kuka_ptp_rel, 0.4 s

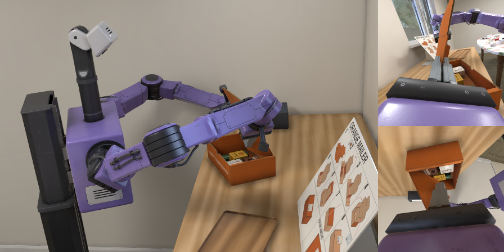R joints 139 51 47 93 1 -85 -47, 508 -177 142, -5 64 -77, -100 -8 -1, 0. L joints 100 43 69 87 47 -67 61, 544 25 155, -8 -98 16, -91 0 -41, 8. Torso joints 567. Base. Camera 84 -1480 742, 17 92 -36, 97 -22 -10

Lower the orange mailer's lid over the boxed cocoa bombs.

R: PTP_REL {A1 -0.27, A2 3.38, A3 -2.05, A4 5.18, A5 -4.17, A6 4.31, A7 -2.11}
L: PTP_REL {A1 -0.50, A2 2.11, A3 0.34, A4 3.94, A5 -5.71, A6 1.65, A7 -16.53}
L: GRIP(5.3)
